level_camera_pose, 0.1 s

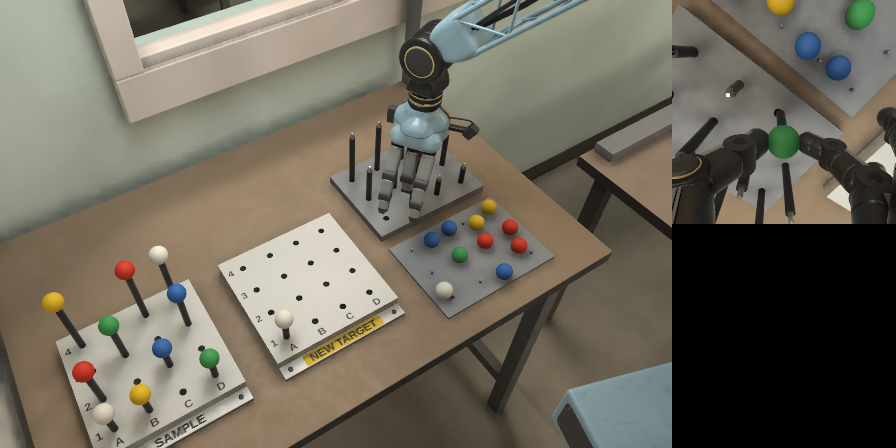R 141 857 847, -2 100 -6, -39 -6 -92, 24, tips 0 -25 175, 30 95 176, 0 22 178, -30 95 176. Base. Camera 1762, -1 76 65, 100 2 0
R535714462498600494461494408024t500500500i500500500m500500500r500500500 B500500500

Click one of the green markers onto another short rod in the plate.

R532706455498600494461494408010t500519493i500501500m500471488r500501500
